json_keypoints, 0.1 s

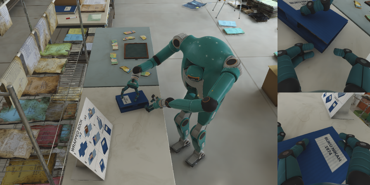R 538 -241 72, 73 50 -47, 64 -74 20, 81, tips 0 -50 145, 12 48 147, -12 48 147. L 431 -137 24, 12 -81 -58, -95 -26 16, 47, tips 0 33 129, 12 -31 130, -12 -31 130. Base. Camera 1323 889 1277, -47 -60 -64, -79 62 -1
{"right": {"points": [450.3, -300.6, 129.0, 505.3, -203.4, 62.1, 569.9, -278.0, 82.7], "thumb": [0.0, -49.8, 145.4], "index": [11.5, 48.2, 146.7], "middle": [-11.5, 48.2, 146.8]}, "left": {"points": [416.3, -40.2, 92.6, 399.0, -145.9, 29.1, 462.4, -128.8, 18.1], "thumb": [0.0, 32.5, 129.4], "index": [11.5, -31.3, 130.4], "middle": [-11.5, -31.1, 130.4]}, "base": [0.0, 0.0, 0.000]}

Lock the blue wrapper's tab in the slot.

{"right": {"points": [451.1, -299.5, 125.7, 506.0, -202.1, 58.8, 571.0, -277.3, 79.8], "thumb": [0.0, -50.1, 145.4], "index": [11.5, 47.7, 146.7], "middle": [-11.5, 48.1, 146.8]}, "left": {"points": [415.4, -43.8, 92.5, 398.0, -149.5, 28.9, 461.7, -132.2, 18.0], "thumb": [0.0, 32.5, 130.1], "index": [11.5, -31.5, 130.5], "middle": [-11.5, -31.0, 130.5]}}
